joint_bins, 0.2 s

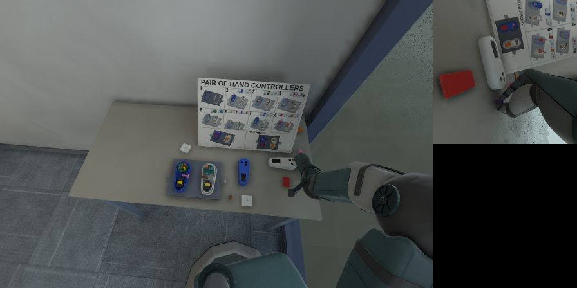R joints -56 45 117 -31 -41, 384 461 19, 50 3 -86, 4 100 6, 0, tips 15 36 124, 16 56 125, 6 44 69. Torso joints 579. Base. Head 77 60. Camera -45 238 764, 11 48 -87, 98 -22 0

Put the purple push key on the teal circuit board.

128 118 132 134 128 0 128 128 128 128 128 128 128 128 128 128 128 128 128 128 128
